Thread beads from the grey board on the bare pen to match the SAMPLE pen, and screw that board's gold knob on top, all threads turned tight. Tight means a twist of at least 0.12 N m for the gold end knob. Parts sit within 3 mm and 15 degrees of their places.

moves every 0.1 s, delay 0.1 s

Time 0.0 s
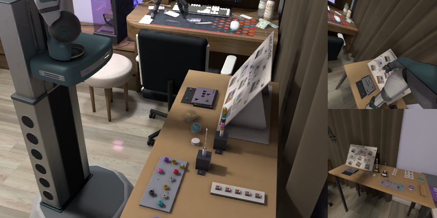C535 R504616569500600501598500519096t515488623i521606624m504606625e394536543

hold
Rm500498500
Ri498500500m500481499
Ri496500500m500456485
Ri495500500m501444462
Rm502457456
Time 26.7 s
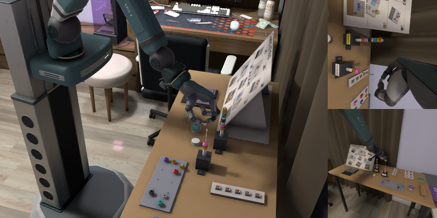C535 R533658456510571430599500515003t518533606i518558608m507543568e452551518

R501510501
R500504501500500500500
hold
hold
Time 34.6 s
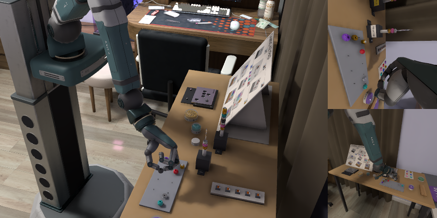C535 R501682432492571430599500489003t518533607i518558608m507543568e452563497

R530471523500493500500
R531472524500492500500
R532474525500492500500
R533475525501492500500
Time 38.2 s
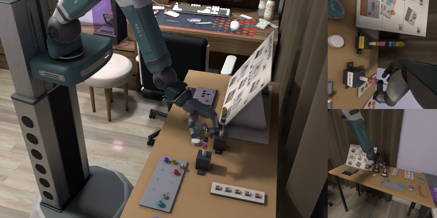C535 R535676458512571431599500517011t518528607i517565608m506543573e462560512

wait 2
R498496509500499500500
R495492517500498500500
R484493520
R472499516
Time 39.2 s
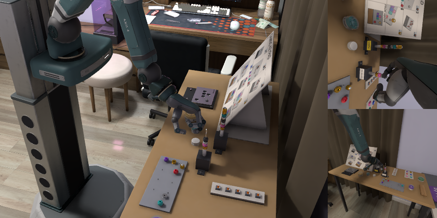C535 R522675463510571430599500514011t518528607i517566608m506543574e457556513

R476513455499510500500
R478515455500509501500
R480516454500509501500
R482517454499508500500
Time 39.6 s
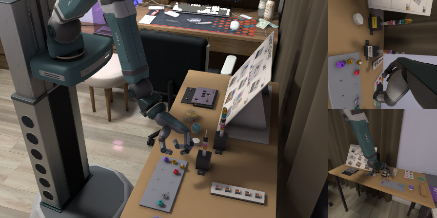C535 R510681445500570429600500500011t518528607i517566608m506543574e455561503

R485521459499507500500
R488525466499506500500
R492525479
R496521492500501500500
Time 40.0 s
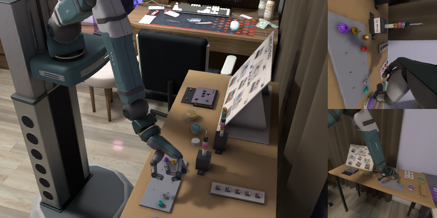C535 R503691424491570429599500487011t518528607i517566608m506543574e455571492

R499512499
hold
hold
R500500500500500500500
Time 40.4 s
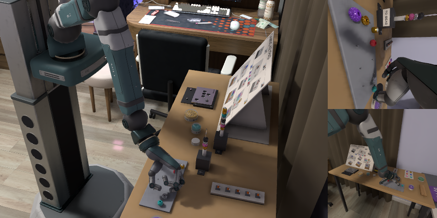C535 R502697422490570429599500486011t518528607i517566608m506543574e456576489

R500501500
R500506500
R500510500
R500512500
R500512501
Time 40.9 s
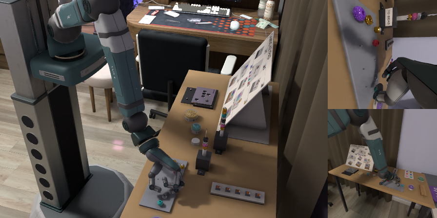C535 R502699422490570429599500486011t518528607i517566608m506543574e457578488

R501507501
R501502500
hold
hold
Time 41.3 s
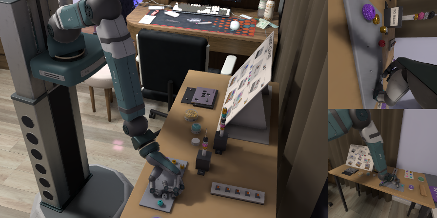C535 R502703422490570429599500486011t518528607i517566608m506543574e458581487

Rt500505500i501495500
hold
Ri501494500
Ri500494500
Rt500501500i500495500
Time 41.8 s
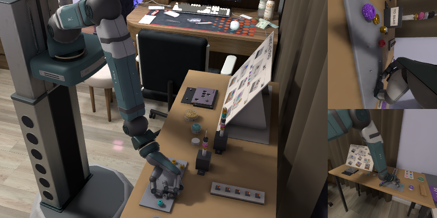C535 R502703422490570429599500486004t518533607i518560608m506543574e458581487

Rt500498500i501494500
Rt500499499i500498499
Rt500502498i500497497m500501498
Rm500500497
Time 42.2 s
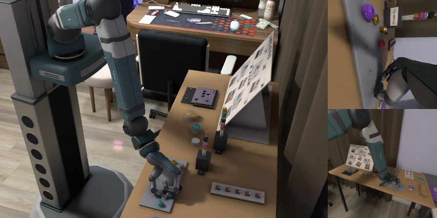C535 R502702422490570429599500486003t518532607i519557609m506543574e458581487

Ri500498499
Rm500500497
Rm500500497
Rt500501499
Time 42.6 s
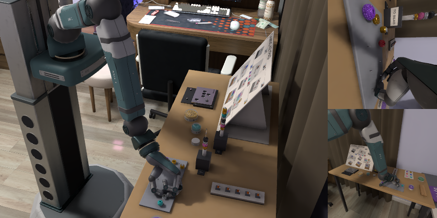C535 R502703422490570429599500486003t518533606i518558608m506543570e458581487

Ri501496498m500500498
hold
R500496500
R500488500
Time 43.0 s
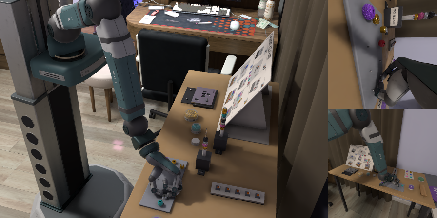C535 R502703422490570429599500486003t518533606i518558608m506544568e458581487

R503477503500499500500
R507466508500498500500
R512461515500497500500
R518461520500495500500
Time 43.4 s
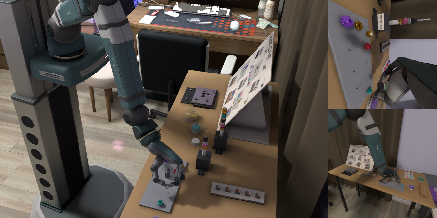C535 R503693424491570429599500488003t518533606i519558608m506544568e456573491

R522462524500494500500
R525464526500493500500
R527467528500493500500
R528469530500492500500
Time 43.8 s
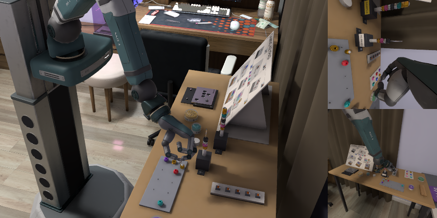C535 R514674436498570428600500498003t518533606i519558608m506544568e454561502

R528471531500492500500
R529473532500492500500
R530477532501492500500
R529483531501492500500
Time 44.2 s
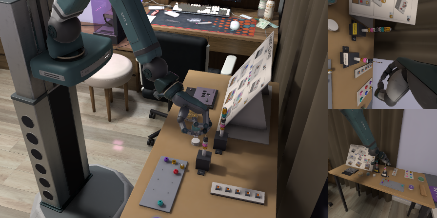C535 R527662449507570429599500510003t518533606i519558608m506544568e452553513

R522494523500494500500
R511507512
R504512505
hold
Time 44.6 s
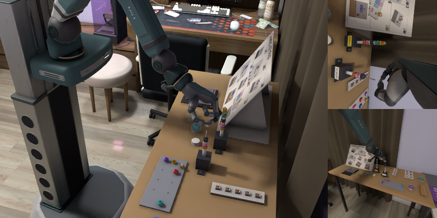C535 R534661457512570429599500517003t518533606i519558608m506544568e454552517

R501501501500500500500
hold
R500500500
R500502500
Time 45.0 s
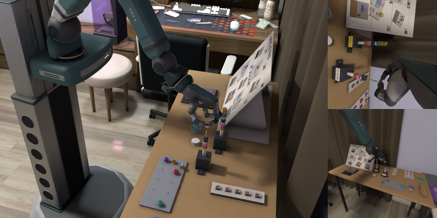C535 R534662458512570430599500517003t518533606i519558608m506544568e455553517

R500504500
R500506501
R500507500
R500510500
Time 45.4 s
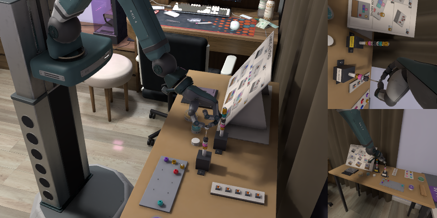C535 R534664458512570430599500517003t518533606i519558608m506544568e456554516

R500514500
R500517500
R501517500
R501512500
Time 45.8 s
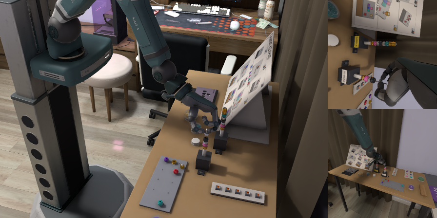C535 R534671458512570430599500517003t518533606i519558608m506544568e459557514

hold
hold
hold
hold
Rt500501500i500498499
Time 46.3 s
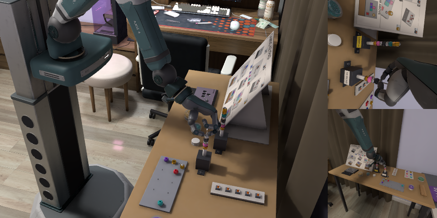C535 R535673458512570430599500517003t518533606i519558608m506544568e461559513

Rt500499500i500499500
Rt500498500i500502500
Rt500496500i500505500
Rt500496501i499508500m500500502
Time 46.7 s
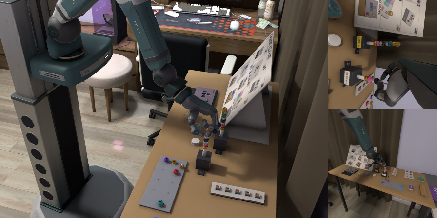C535 R535673458512570430599500517003t518533607i518557609m506544568e461559513

Rt500498500m500500504
Rm500500505
Ri500501499m500500504
Rm500500503
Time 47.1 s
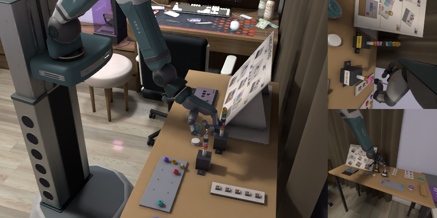C535 R535673458512570430599500517011t518529607i518565609m506543571e461559513

hold
hold
R498496509500499500500
R495493518500498500500
R484494520502500499500
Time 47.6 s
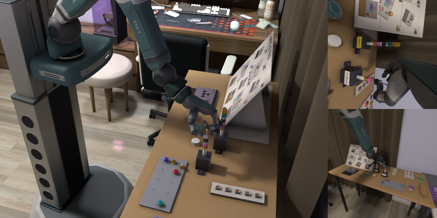C535 R534672459513570430598500518010t518529607i518565608m506543574e460558514

R474498516505504499500
R472502502509509499500
R474505488511513498500
R478507481511514498500
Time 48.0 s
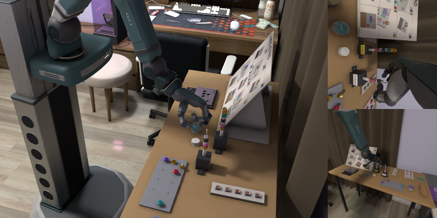C535 R525671465510575434599497512010t518529607i518565608m506543574e455553517

R481507477511514498500
R483507475510515497500
R485507474510515497500
R485507474510515498500
